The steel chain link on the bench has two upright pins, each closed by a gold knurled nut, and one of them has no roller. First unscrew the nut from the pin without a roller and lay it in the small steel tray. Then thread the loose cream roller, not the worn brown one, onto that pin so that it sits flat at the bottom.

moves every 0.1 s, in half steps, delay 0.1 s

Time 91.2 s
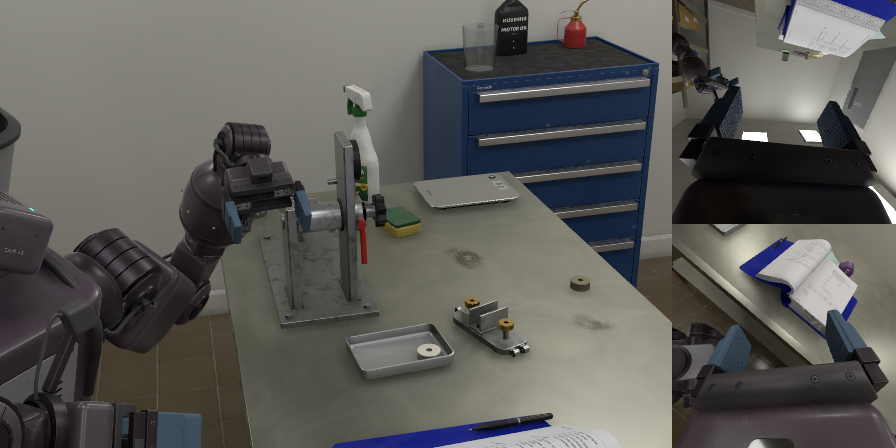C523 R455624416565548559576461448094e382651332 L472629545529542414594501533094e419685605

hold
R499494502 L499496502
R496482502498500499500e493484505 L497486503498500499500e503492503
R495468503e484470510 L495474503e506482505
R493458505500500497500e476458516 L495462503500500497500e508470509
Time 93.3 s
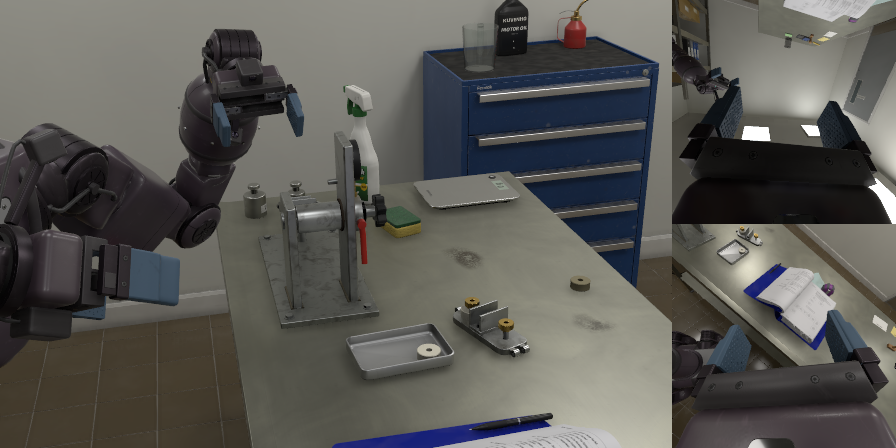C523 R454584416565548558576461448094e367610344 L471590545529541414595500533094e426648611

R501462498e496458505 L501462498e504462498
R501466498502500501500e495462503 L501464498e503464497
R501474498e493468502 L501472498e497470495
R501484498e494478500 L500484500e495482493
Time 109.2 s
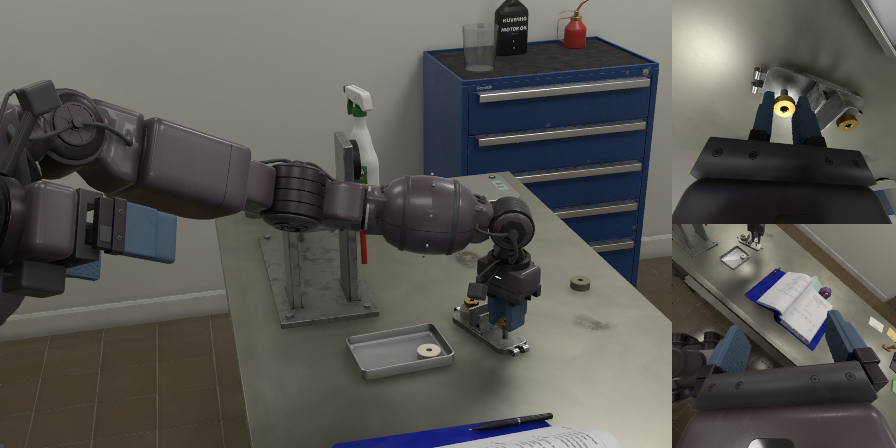C523 R455576416565548559576461448094e366600345 L563689575500600500414500551025e477629573

L501498498500388500500
L503498497498388499500
L501498498498388499500
L501498498500388500500
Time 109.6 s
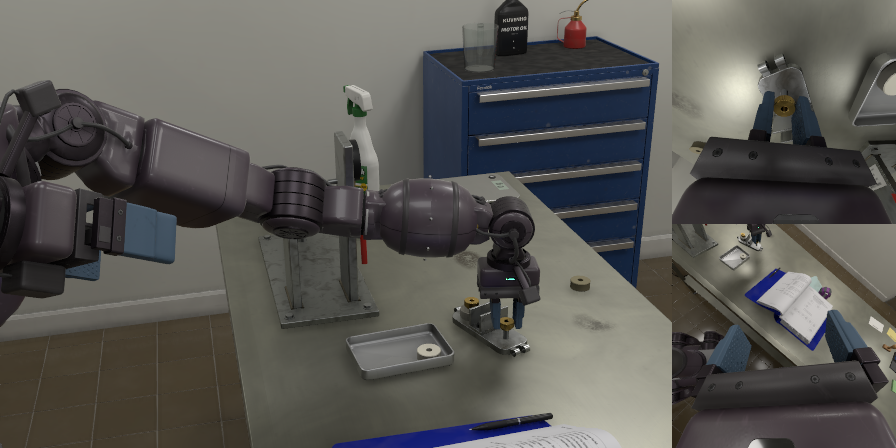C523 R455576416565548559576461448094e366600345 L563689575500600500402500481025e477631571

L501498498500388500510e500510487
L503498500498388499506
L503496500498396499500
L501498498500434500500
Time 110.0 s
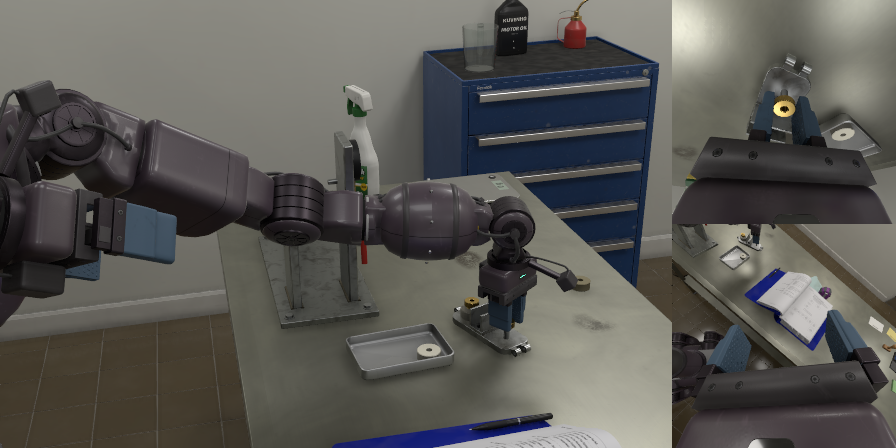C523 R455576416565548559576461448094e366600345 L563689574500600500451500413031e477632569

L501498498500476500500
hold
hold
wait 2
L500484500
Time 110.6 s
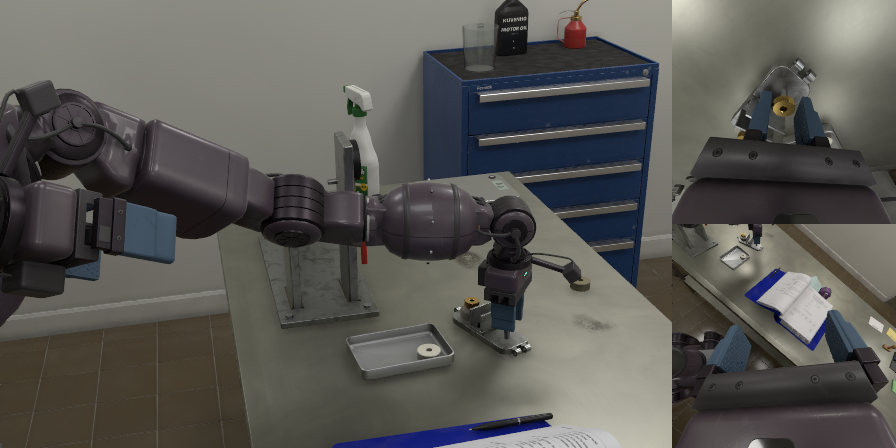C523 R455576416565548559576461448094e366600345 L563689574500600500455500411031e477632568

L500470500500508500500
L499476502500546500500
L497492500500586500500
L500500500500608500500e499494507
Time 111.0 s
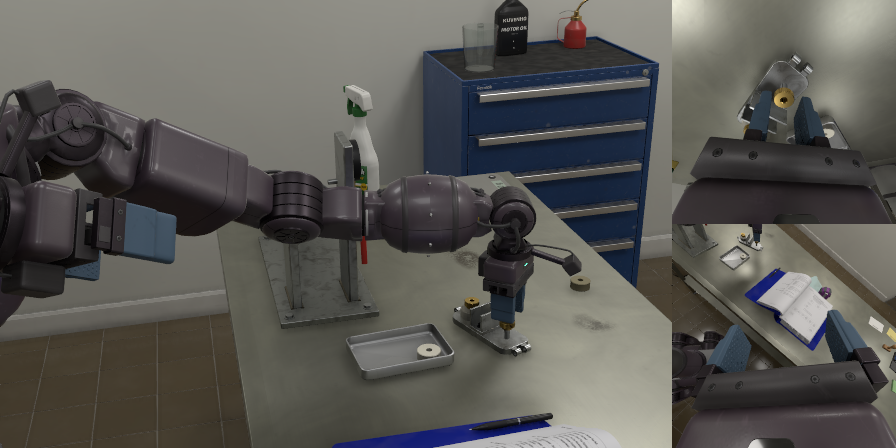C523 R455576416565548559576461448094e366600345 L563685574500600500429500430031e476631571

L503500500500612500500
L501500498500612500500
L498500499500612500500
L499500502500612500500
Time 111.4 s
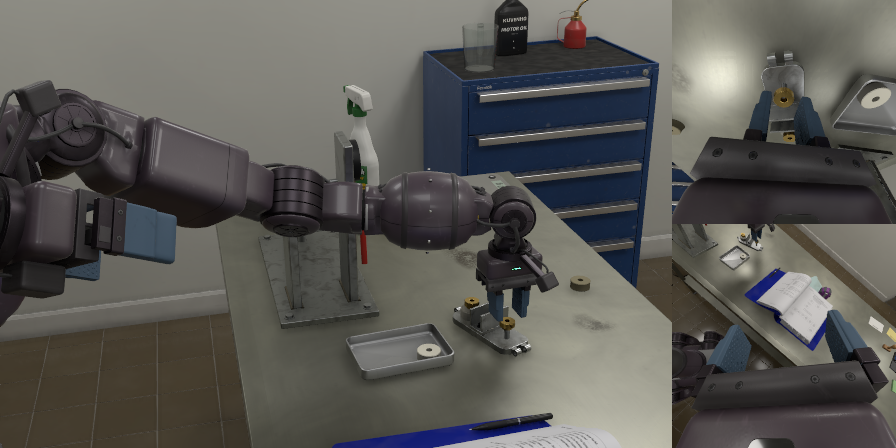C523 R455576416565548559576461448094e366600345 L563685574500600500400500495031e477629573

L500500500500612500500e500494506
L500500500500610500500
L500500500500610500500
L500500500500612500500
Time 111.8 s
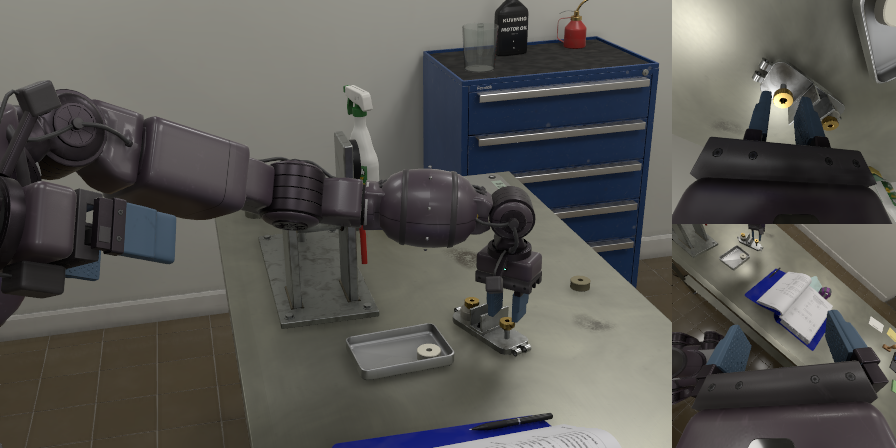C523 R455576416565548559576461448094e366600345 L563685574500600500429500570031e477627575

L500500500500612500500
L500500500500612500500e500496503
L500500500500612500500
L498502499500612500500
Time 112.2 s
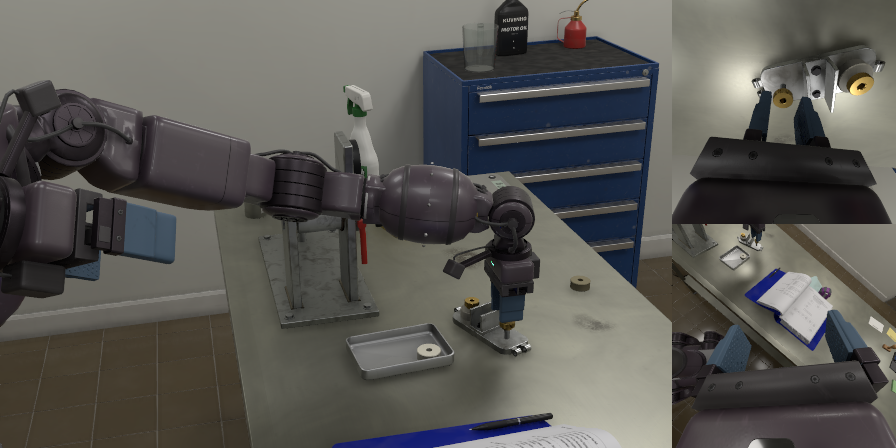C523 R455576416565548559576461448094e366600345 L563685574500600500504500600031e477626576

L500500500500612500500
L500500500500612500500
L500500500500612500500
L500500500500612500500e502496501
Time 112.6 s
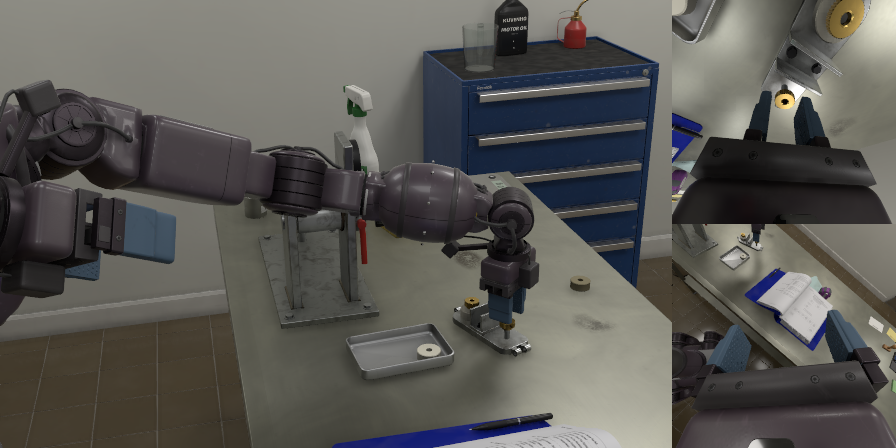C523 R455576416565548559576461448094e366600345 L563685574500600501576499565031e477623577

L500500500499612502500
L500500500499610502500
L500500500500610500500
L500500500500612500500
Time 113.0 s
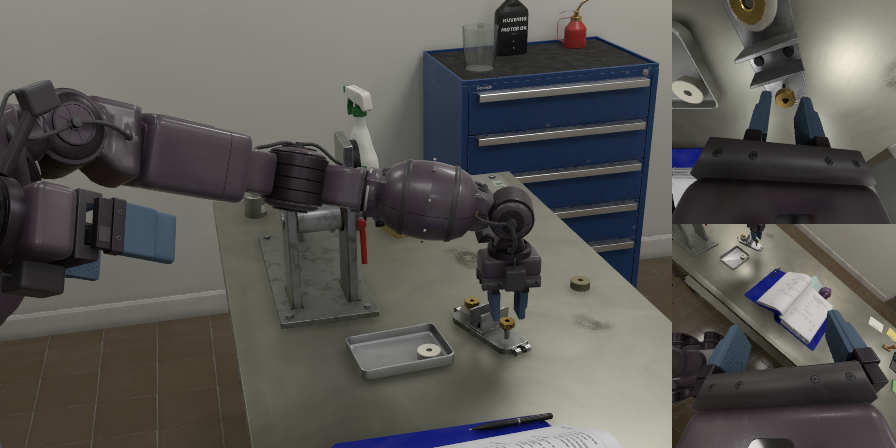C523 R455576416565548559576461448094e366600345 L563685574500600500599500488031e478622577

L500500500500612500500e500498503
L500500500500612500500
L498502499500604500500
L500498500500566500500
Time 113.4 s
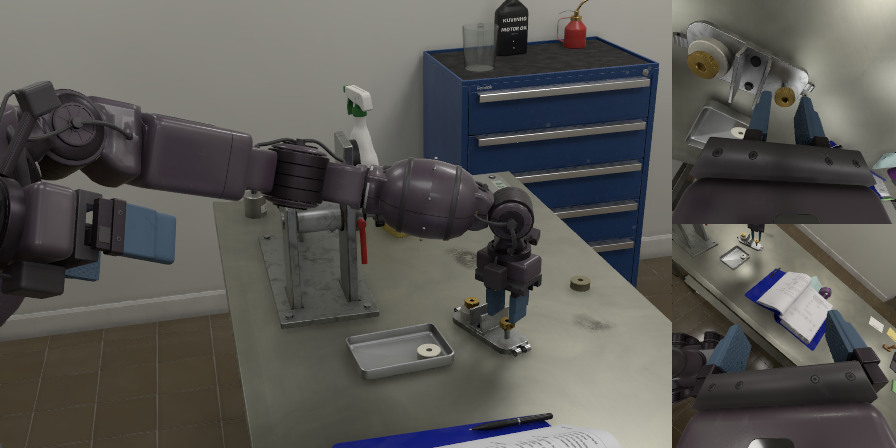C523 R455576416565548559576461448094e366600345 L563685574500600500551500414031e478621578

L500500500500524500500
hold
hold
L500508500
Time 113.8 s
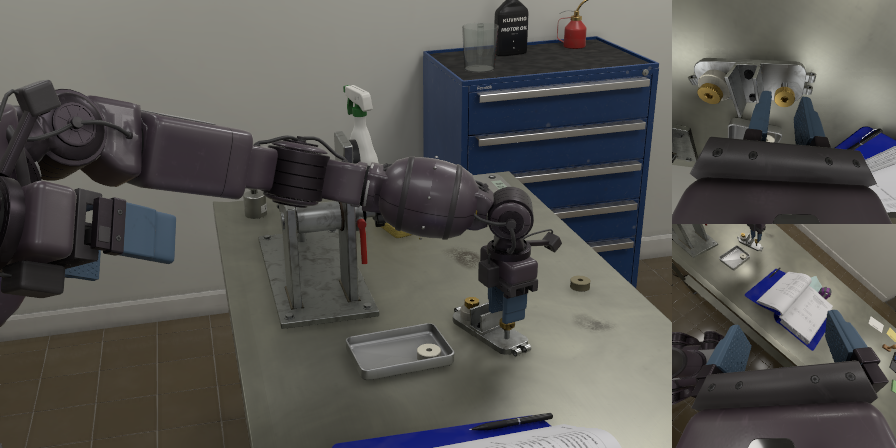C523 R455576416565548559576461448094e366600345 L563685574500600500541500409031e478621578

L500516500
L500520500
L501518498
L501510498
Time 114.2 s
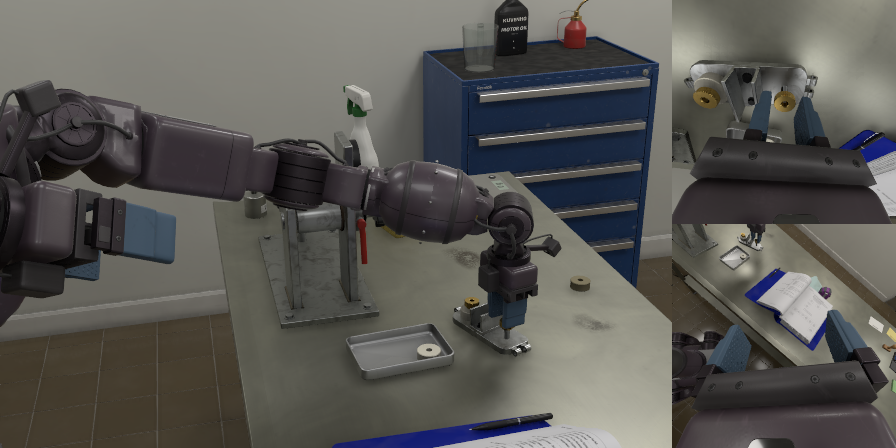C523 R455576416565548559576461448094e366600345 L563688574500600500541500409031e479622576

hold
hold
L499500502500500500486
hold
hold
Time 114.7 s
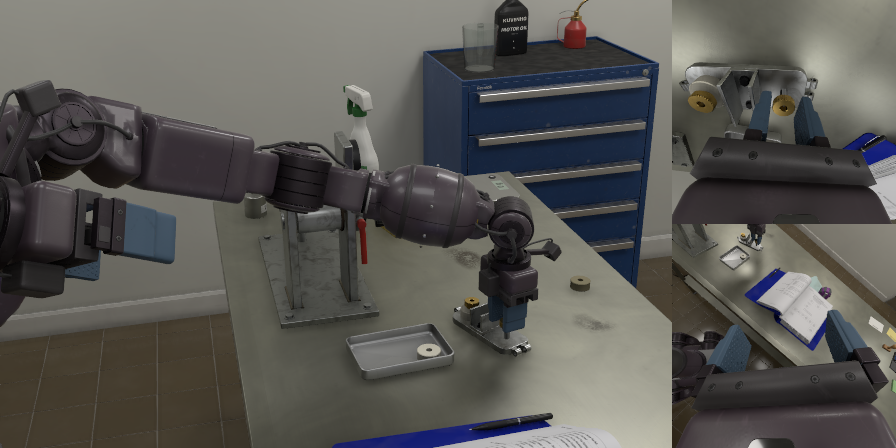C523 R455576416565548559576461448094e366600345 L563689574500600500541500409031e479622576

hold
hold
hold
L500500500500494500500
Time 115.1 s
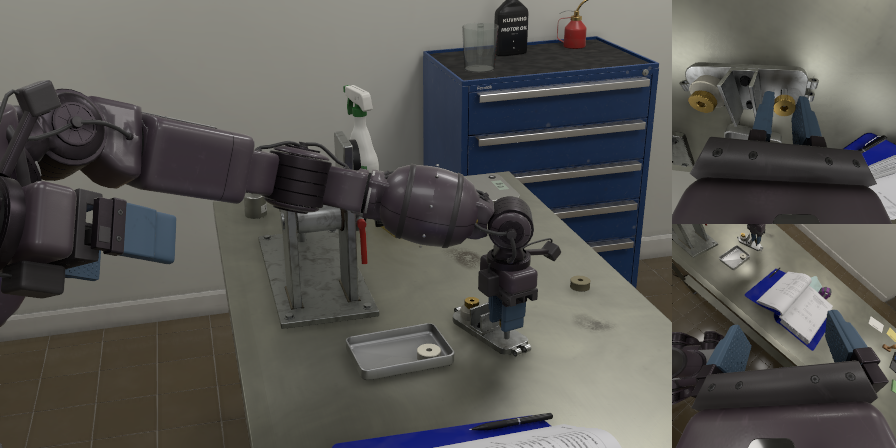C523 R455576416565548559576461448094e366600345 L563689574500600500541500409025e479622576

L500500500500458500500
L500500500500418500500
L502500501500400500490e499510492
L502500501500396500500
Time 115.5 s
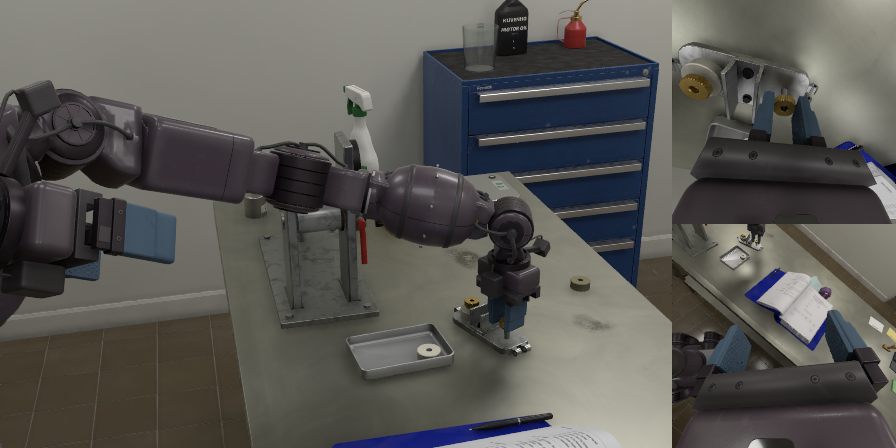C523 R455576416565548559576461448094e366600345 L563689574500600500574500432025e479623575

L500500500500396500500
L499500502500396500500
L499500502500396500500
L499500502500396500500
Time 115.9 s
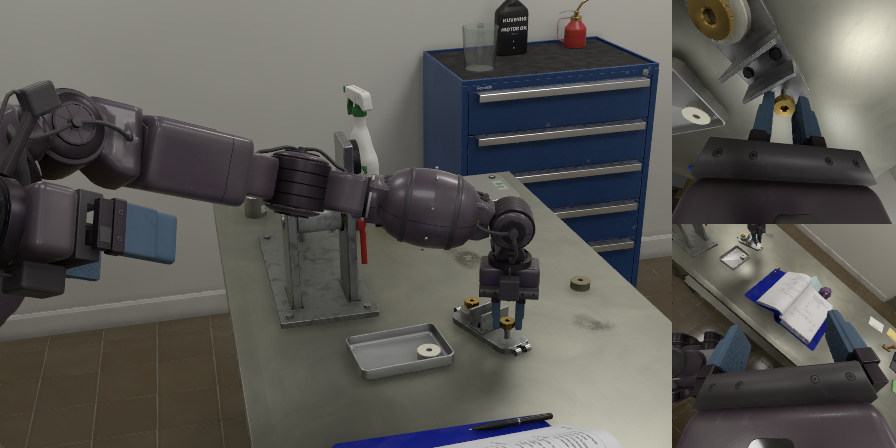C523 R455576416565548559576461448094e366600345 L563689574500600500600500503025e478624575

L499500502500396500500
L497500500500396500500e498510499
L497500500500396500500
L497498500500396500500
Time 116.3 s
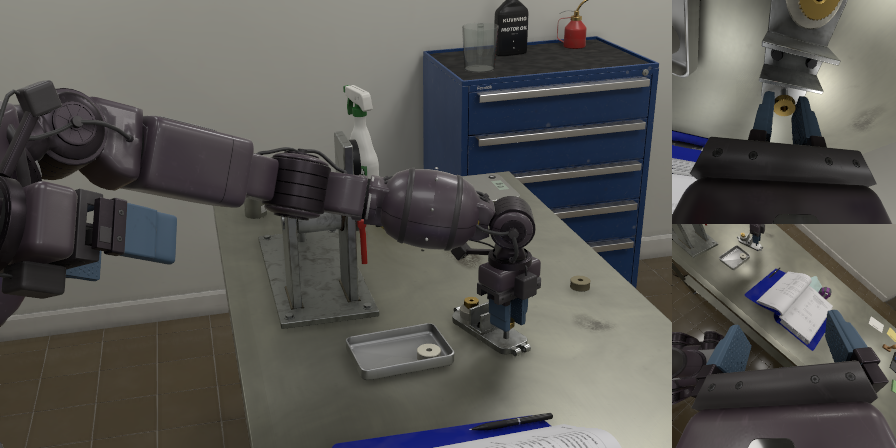C523 R455576416565548559576461448094e366600345 L563689574501600500562500578025e478625574

L497498500499396502500
L497498500499396502500e497512495
L500498500500396500500
L500498500500396500500
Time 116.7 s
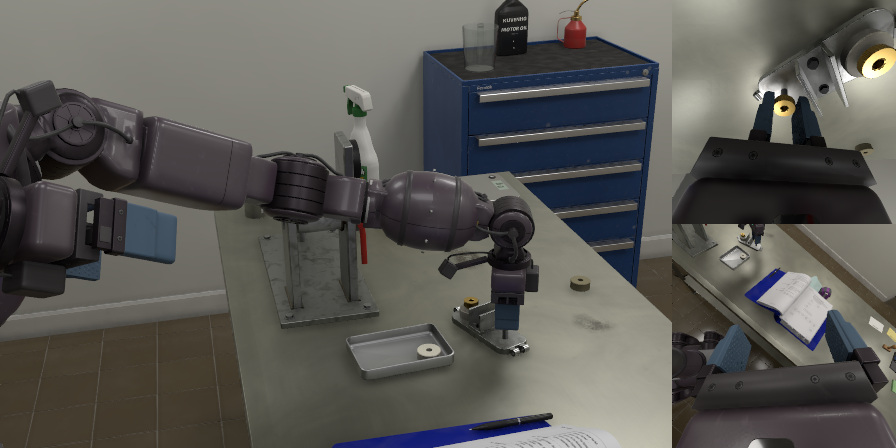C523 R455576416565548559576461448094e366600345 L563689574500600500499500600025e477627574

L501498498500396500500
L500498497500396500500
L500498497500396500500
L501498498500396500500
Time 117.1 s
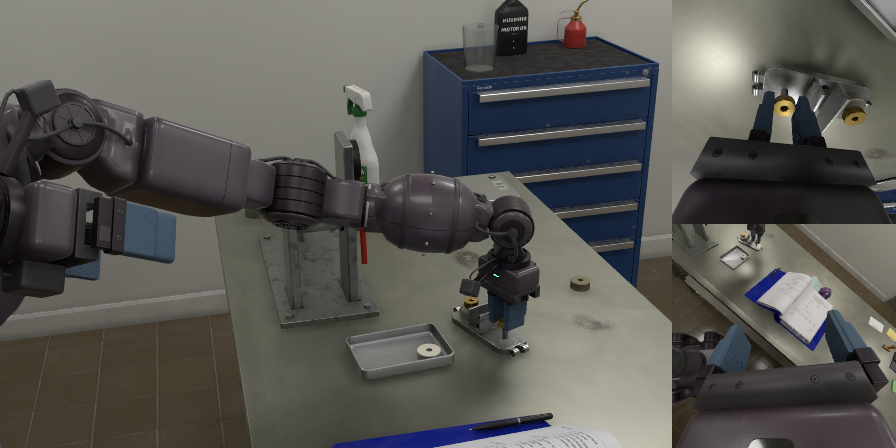C523 R455576416565548559576461448094e366600345 L563689575500600500423500564025e477628573

L503498497500396500500e502510488
L503498497500396500500
L501498496498396499500
L500498497498396499500
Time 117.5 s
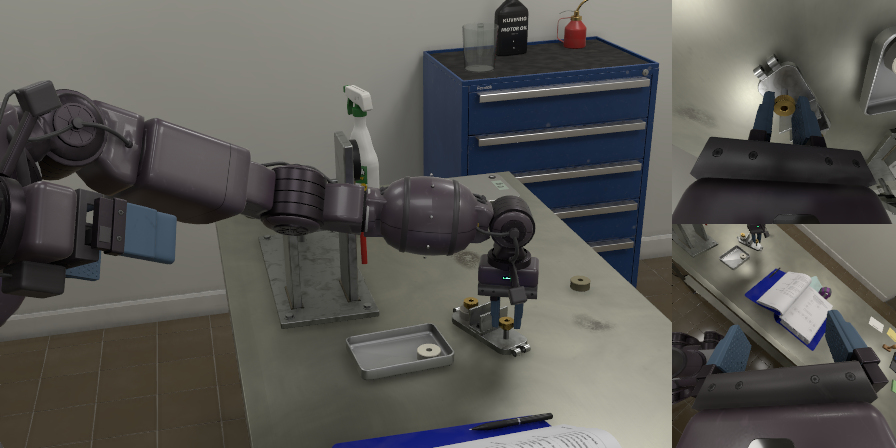C523 R455576416565548559576461448094e366600345 L563689575500600501400500502025e477630572

L501498498498396499500
L503498497500396500510
L503498497500396500506e502508486
L503498497498404499500
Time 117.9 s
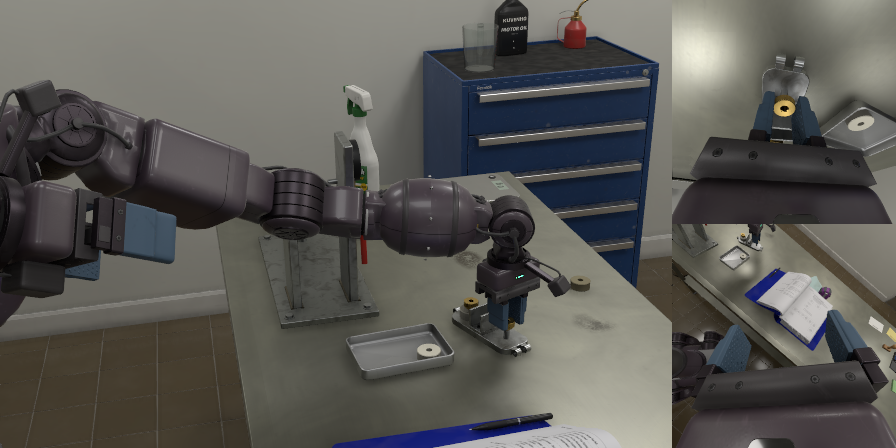C523 R455576416565548559576461448094e366600345 L563689575500600501427500432025e477631570

L500498500498440499500
L499500502500478500500
hold
hold
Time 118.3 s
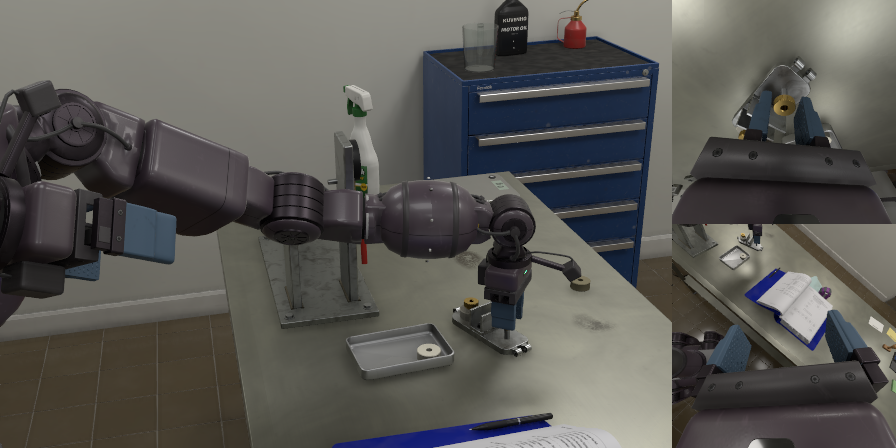C523 R455576416565548559576461448094e366600345 L563689574500600500456500410031e477632569

hold
hold
L500486500
L500472500500508500500
L500476500500546500500
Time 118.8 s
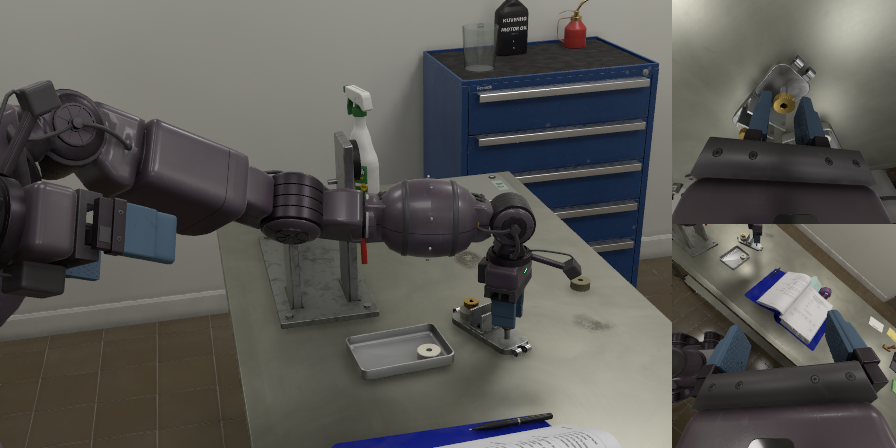C523 R455576416565548559576461448094e366600345 L563686574500600500454500411031e477632571

L500492500500586500500
L500500500500606500500
L500502500500612500500e502494504
L500500500500612500500
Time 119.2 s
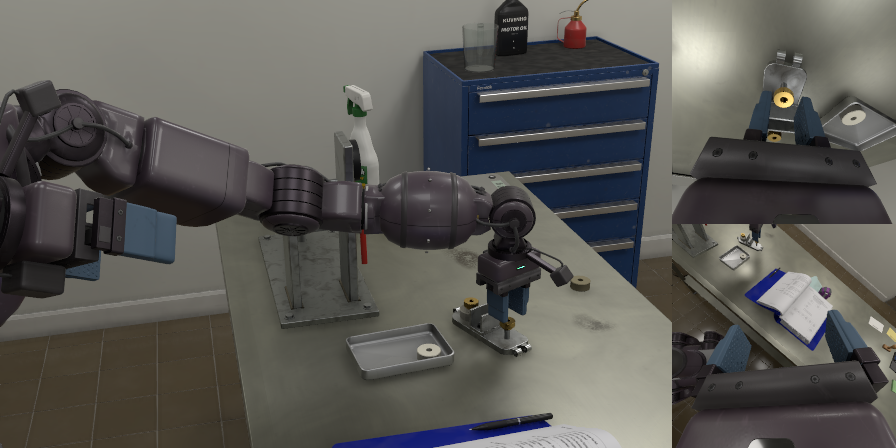C523 R455576416565548559576461448094e366600345 L563685574500600500404500473031e477630573

L500500500500612500500
L500500500500612500500
L500500500500610500500
L500500500500610500500e500494506
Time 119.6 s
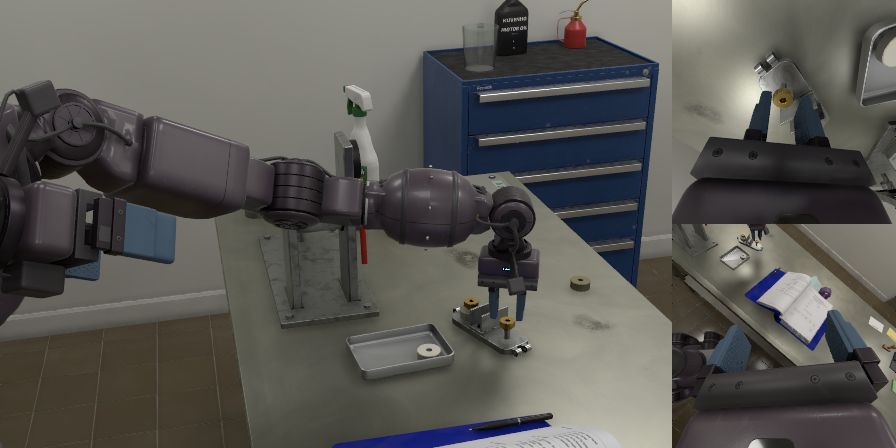C523 R455576416565548559576461448094e366600345 L563685575500600500415500552031e477627574

L500500500500612500500
L500500497500612500500
L500498500500612500500
L499500502500612500500e500496503
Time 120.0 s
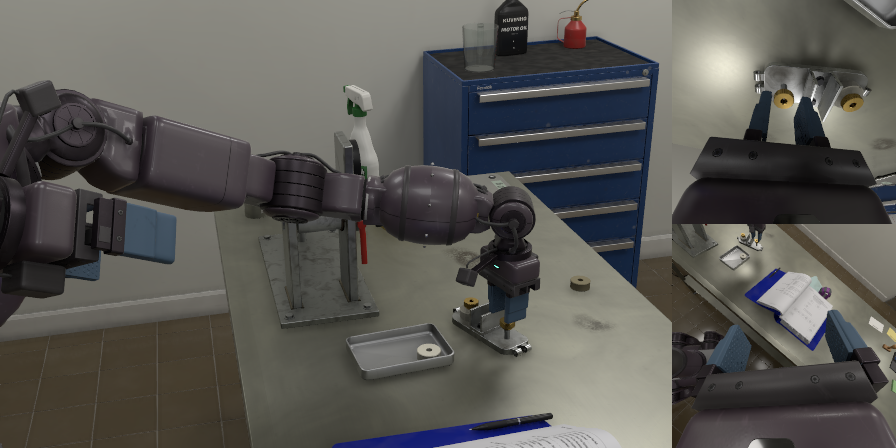C523 R455576416565548559576461448094e366600345 L563685574500600500471500596031e477625576

L500500500498610499500
L500502500500610500500
L500500500500612500500
L500500500500612500500
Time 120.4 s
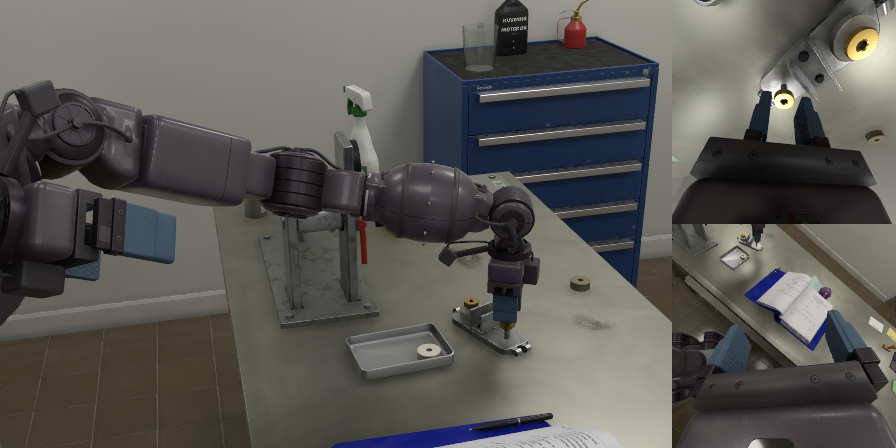C523 R455576416565548559576461448094e366600345 L563685574500600500560500580031e478624576

L500500500500612500500
L500500500500612500500e502498501
L500500500499612502500
L500502500499610502500
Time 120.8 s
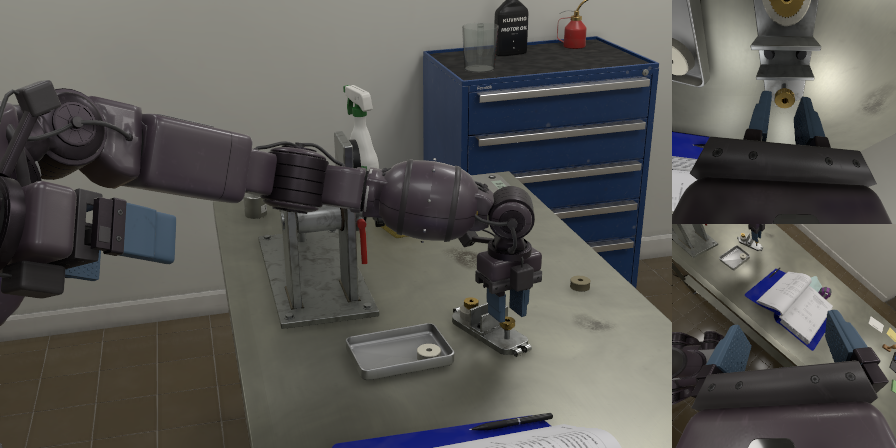C523 R455576416565548559576461448094e366600345 L563685574500600500598500520031e478623577

L500500500498610499500
L499500502498612499500
L499500502500612500500
L500500500500612500500e501498498
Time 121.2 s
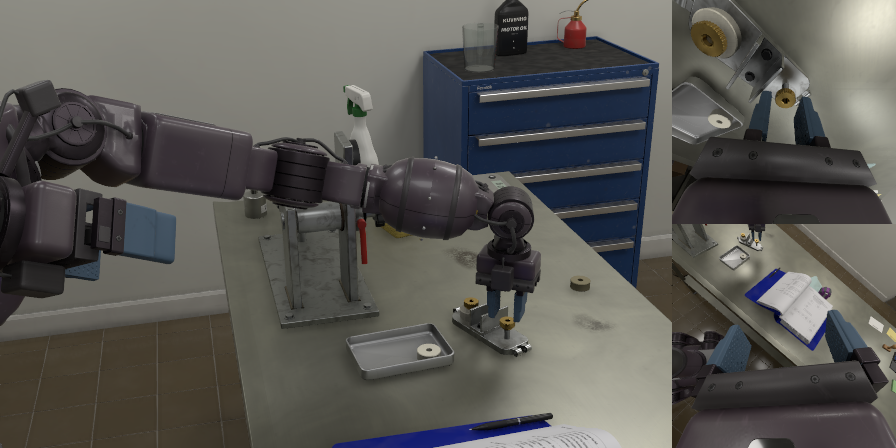C523 R455576416565548559576461448094e366600345 L563685574500600500581500442031e478621578

L501500498500604500500
L500500500500566500500
hold
hold
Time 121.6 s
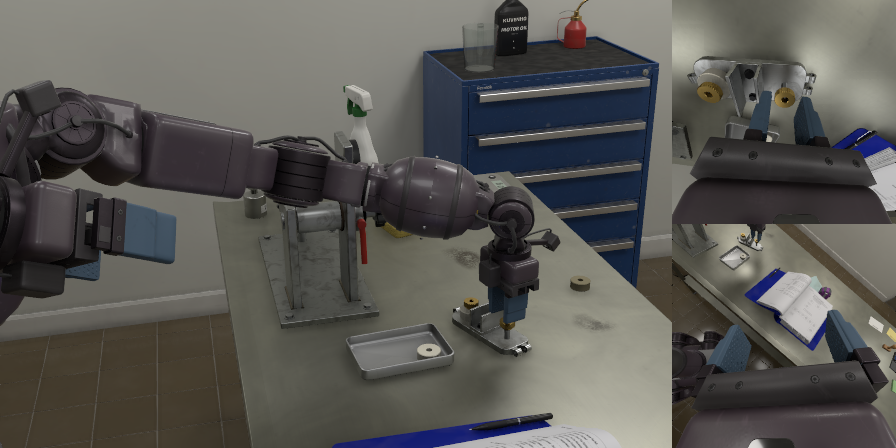C523 R455576416565548559576461448094e366600345 L563685574500600500543500410031e478620578

hold
L501508498500500500500
L501516498
L498520499
L500518500
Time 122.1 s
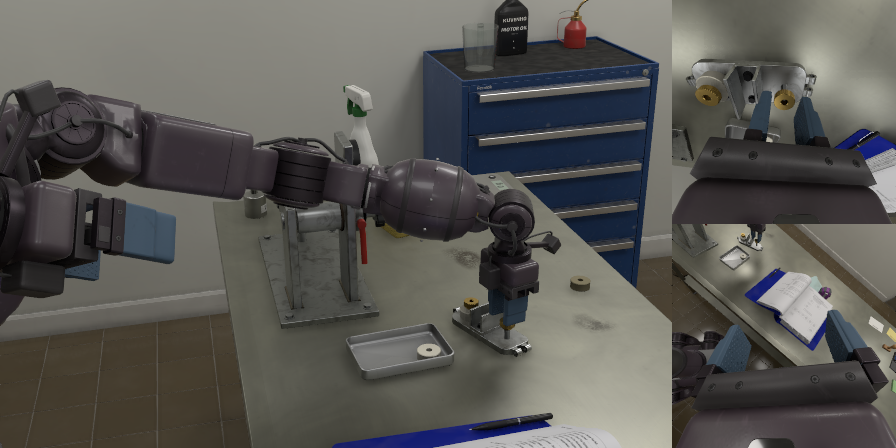C523 R455576416565548559576461448094e366600345 L563687574500600500543500410031e479621576

hold
hold
L500500500
L500502500500500500486
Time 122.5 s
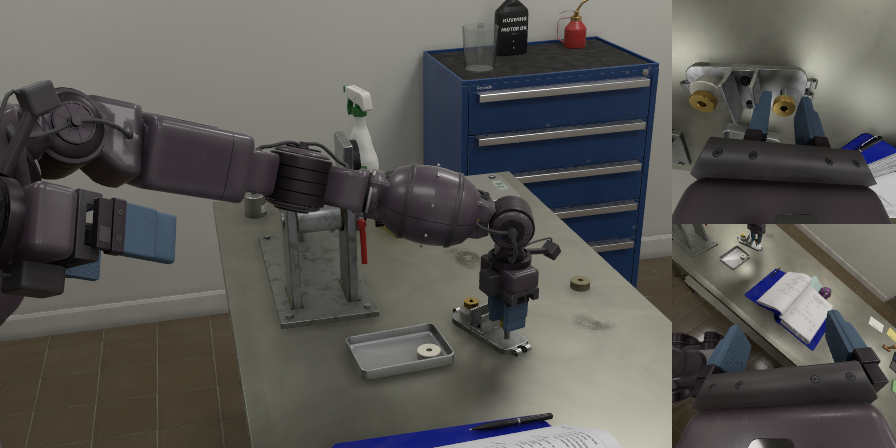C523 R455576416565548559576461448094e366600345 L563689574500600500544500410031e479622576

hold
hold
hold
hold
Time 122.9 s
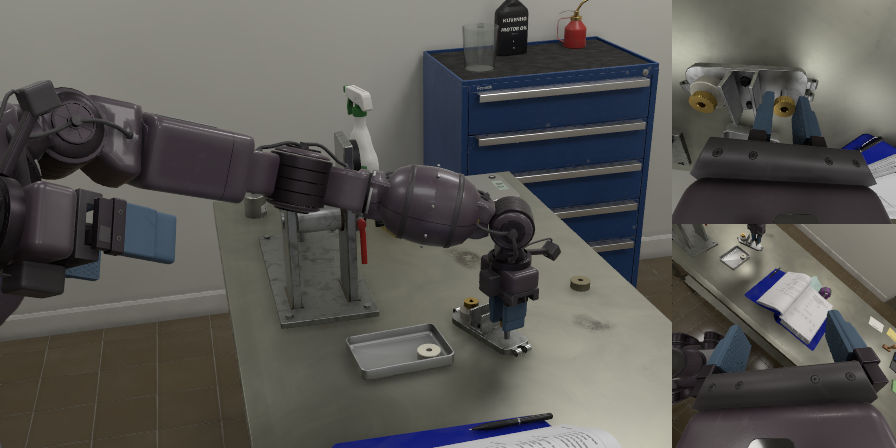C523 R455576416565548559576461448094e366600345 L563689574500600500543500410025e479622575

hold
L500498500500476500491
L500498500500436500500
L500498500500408500500
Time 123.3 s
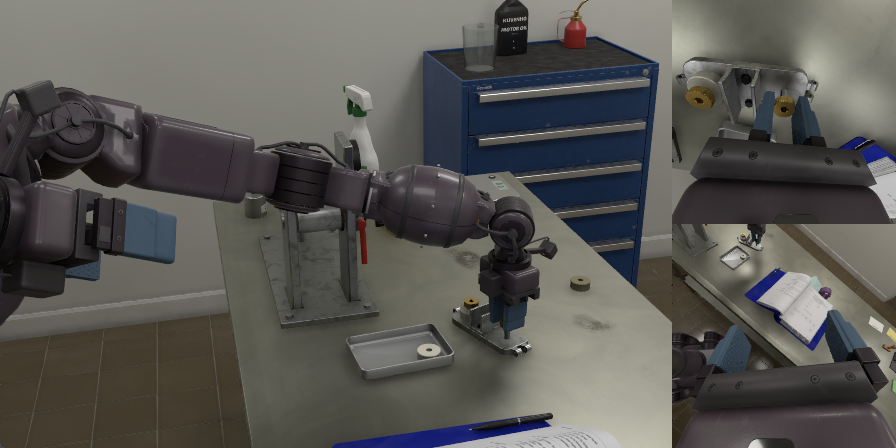C523 R455576416565548559576461448094e366600345 L563689574500600500569500427024e479622575

L500498500500398500500
L500498500500396500500e497510497
L499498502500396500500
L499498502500396500500
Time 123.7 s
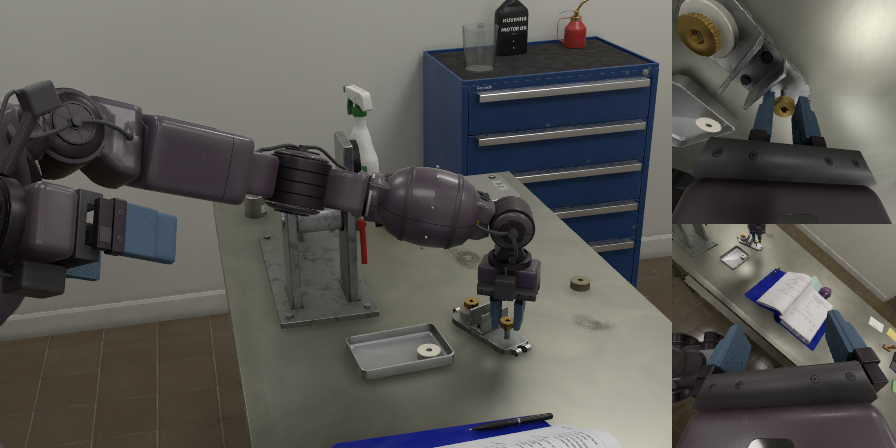C523 R455576416565548559576461448094e366600345 L563689574500600500599500486024e478624575

L499498502502396501500
L499498502502396501500
L499498502500396500500
L497498500500396500500e498510499
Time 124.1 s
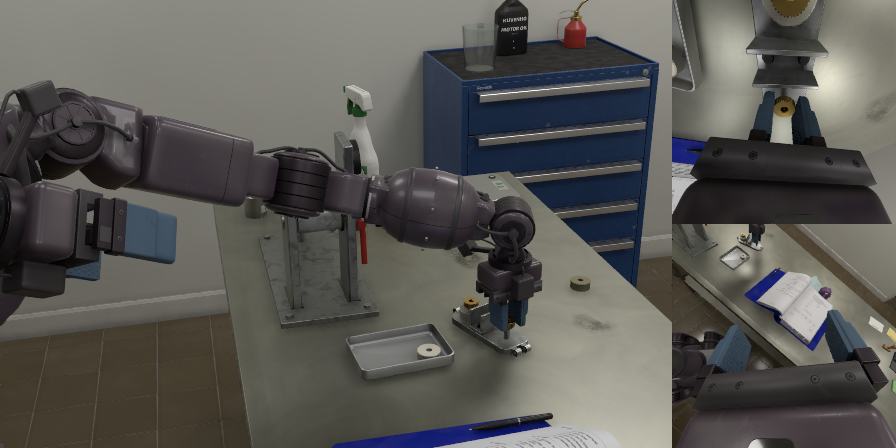C523 R455576416565548559576461448094e366600345 L563689574500600500581500559024e478624575

L497498500500396500500
L500498500500396500500
L500498500499396502500
L500498500500396500500
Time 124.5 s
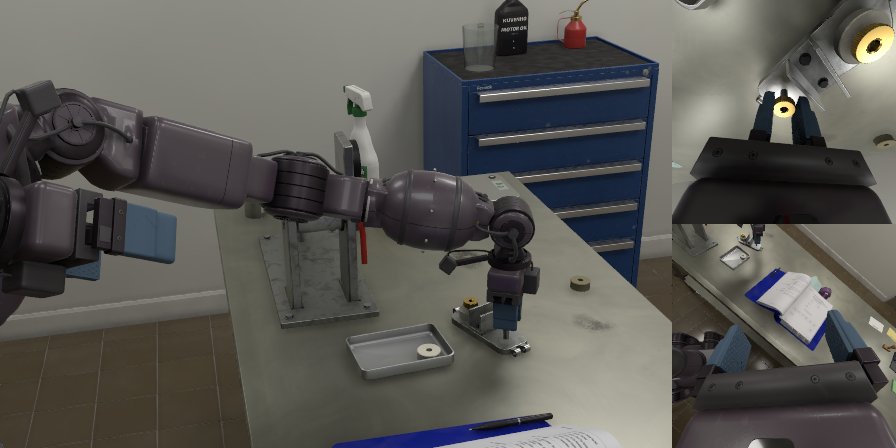C523 R455576416565548559576461448094e366600345 L563689574500600500517500599024e478626574

L500498500500396500500
L498498499500396500500e500512494
L498498499500396500500
L500496497500396500500
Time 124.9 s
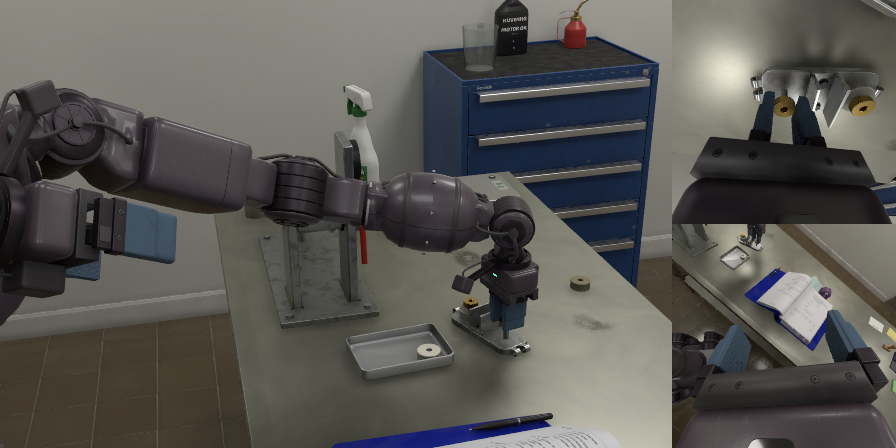C523 R455576416565548559576461448094e366600345 L563689574500600500443500582024e477627573

L501496498500396500500
L501496498500396500500
L501496498500396500500
L501496498498396499500e500510494
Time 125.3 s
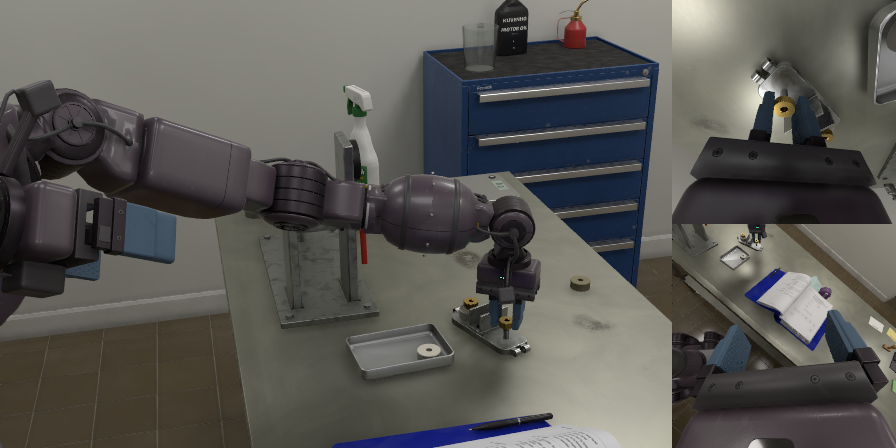C523 R455576416565548559576461448094e366600345 L563689574500600500400500509024e477628572

L501496498498396499500
L501496498500396500500
L501496498500396500500
L501496498500396500510
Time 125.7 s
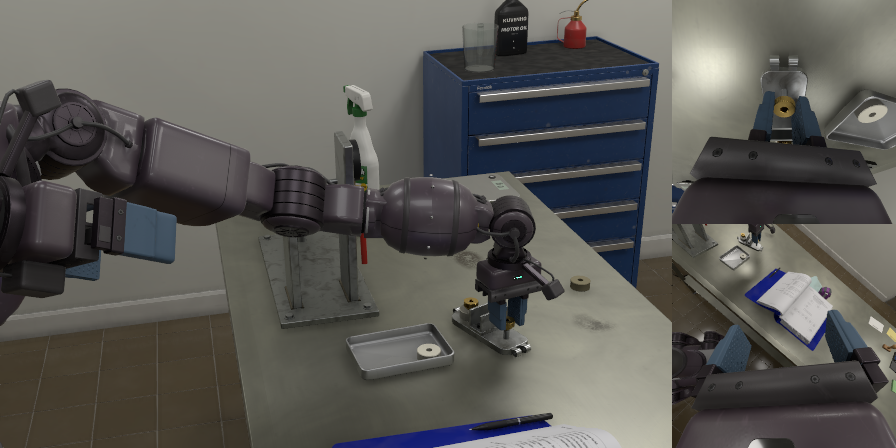C523 R455576416565548559576461448094e366600345 L563689574500600500422500437024e477630571

L501496498500396500506e499510489
L501496498498418499500
L501496498498460499500
L500498500500490500500
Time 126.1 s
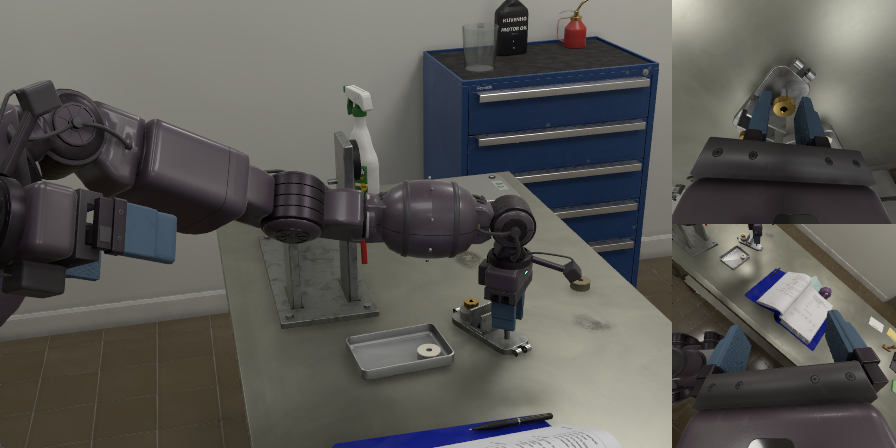C523 R455576416565548559576461448094e366600345 L563688574500600500459500409030e477631570

hold
hold
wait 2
L499486502
L500474500500508500500
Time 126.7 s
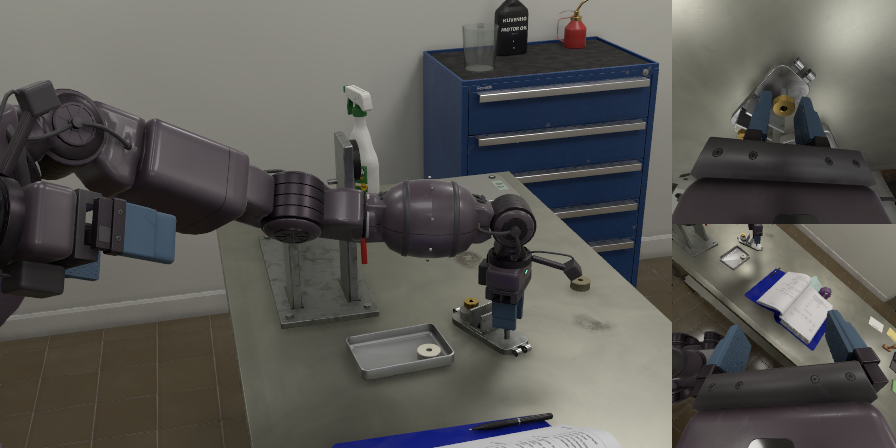C523 R455576416565548559576461448094e366600345 L563688574500600500459500409030e477631570

L500480500500546500500
L500494500500588500500
L500500500500608500500
L500500500500610500500
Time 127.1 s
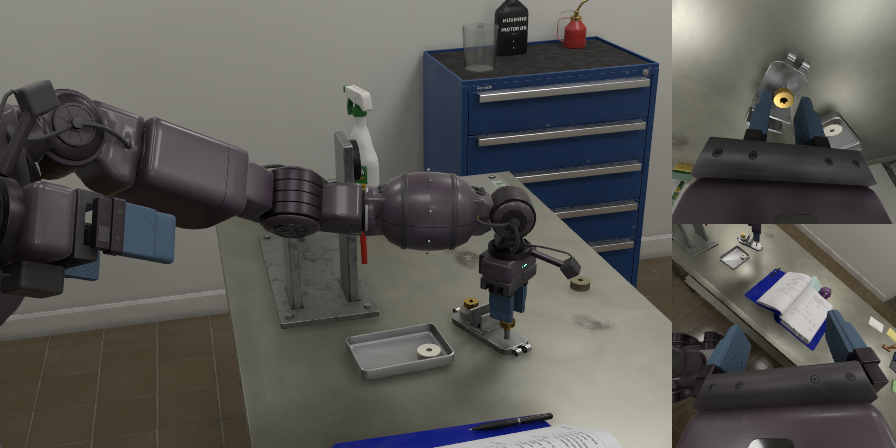C523 R455576416565548559576461448094e366600345 L563685574500600500424500435030e477629573

L500500500500612500500e500494503
L500500500500612500500
L500500500500612500500
L500500500500612500500
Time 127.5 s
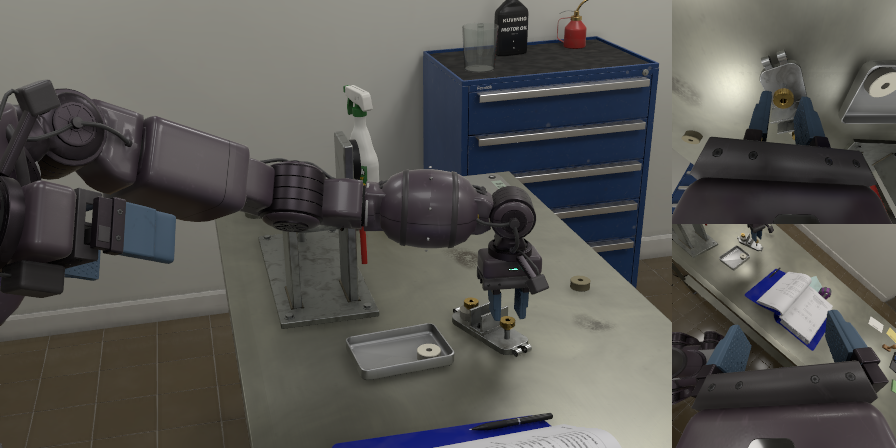C523 R455576416565548559576461448094e366600345 L563685574500600500401500512030e477627574

L500500500500612500500
L500500500498612499500
L500500500500612500500e499498504
L500500500500612500500
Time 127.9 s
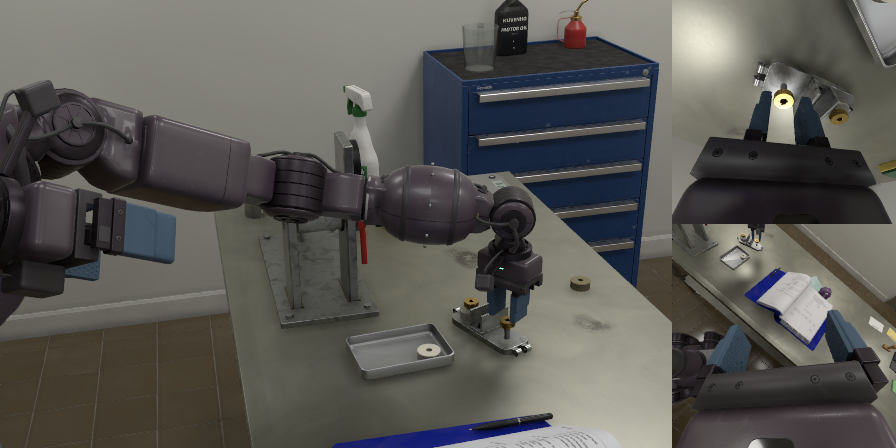C523 R455576416565548559576461448094e366600345 L563685574500600500451500587030e477626575

L498500499500612500500
L500500500500610500500
L500502500500610500500
L500500500498612499500
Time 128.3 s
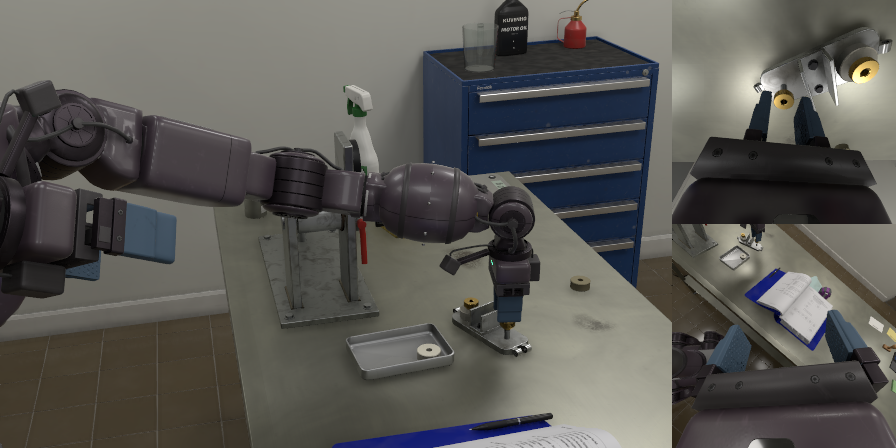C523 R455576416565548559576461448094e366600345 L563685574500600500520500598030e478624576

L499500502500612500500e497498503
L500500500500612500500
L501500498500612500500
L500500500500612500500
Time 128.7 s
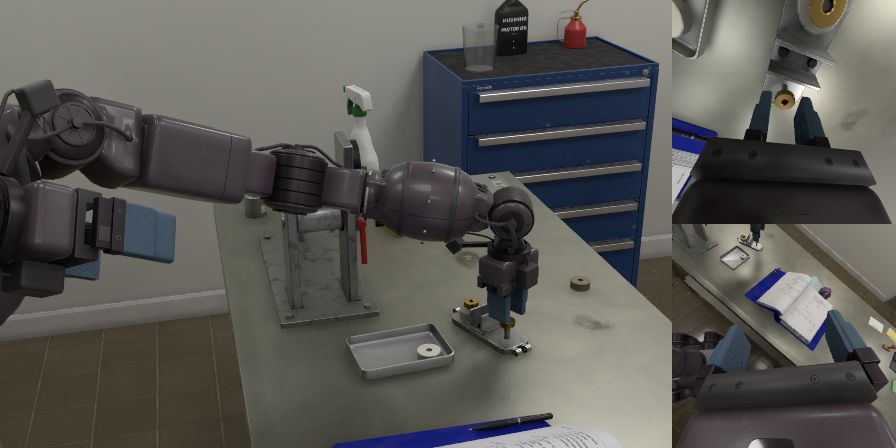C523 R455576416565548559576461448094e366600345 L563685574500600500591500542030e478623577

L499500502499612502500
L499500502500612500500
L500500500500612500500
L501500498500612500500e501500498
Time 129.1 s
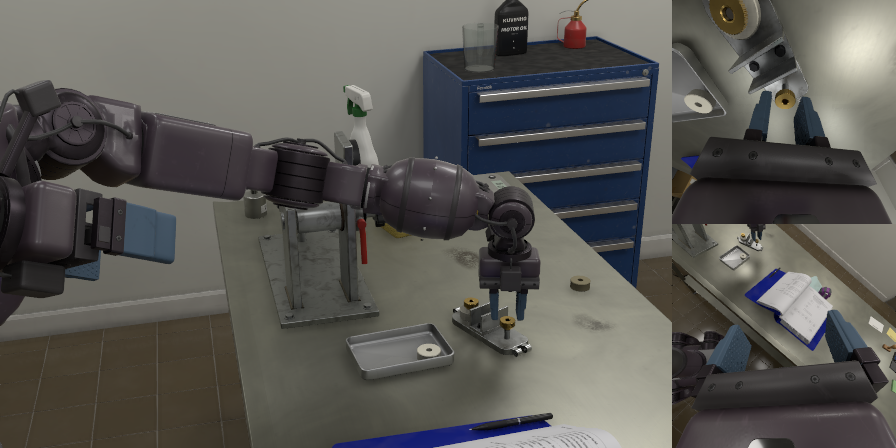C523 R455576416565548559576461448094e366600345 L563685574500600500592500461030e478621578

L501500498500612500500
L498502499500604500500
L500498500500566500500
hold
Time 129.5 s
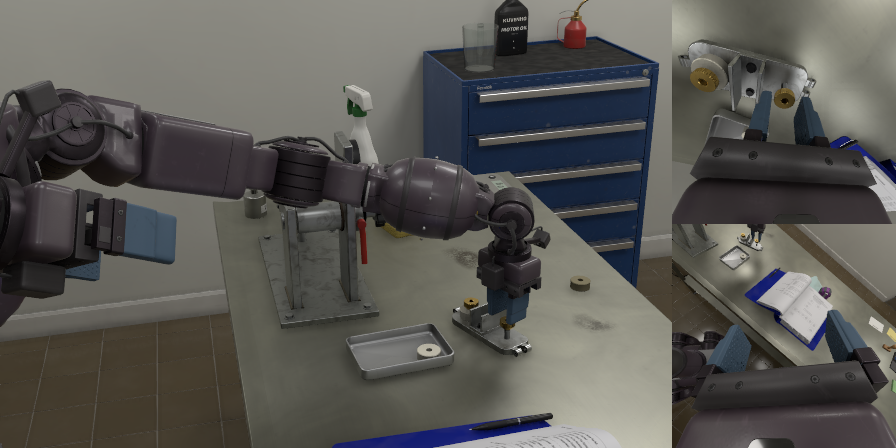C523 R455576416565548559576461448094e366600345 L563685574500600500548500412030e478620578

hold
hold
L500510500
L502518501
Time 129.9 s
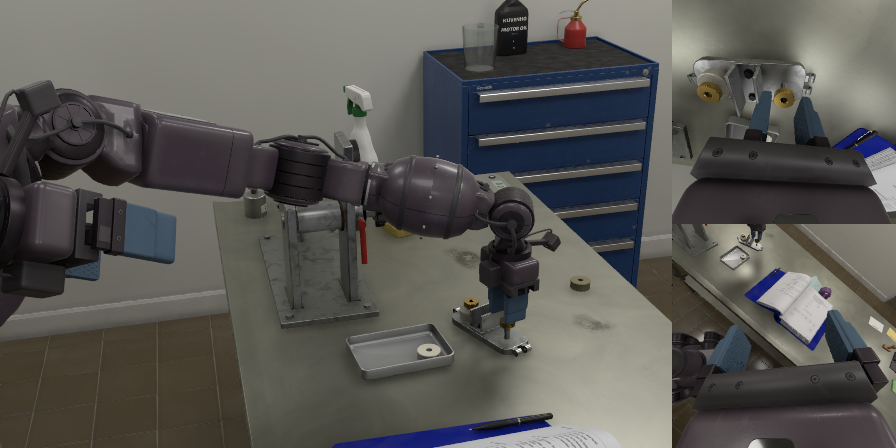C523 R455576416565548559576461448094e366600345 L563685574500600500545500410030e479620578

L502520501
L500516500
L500510500
L500504500
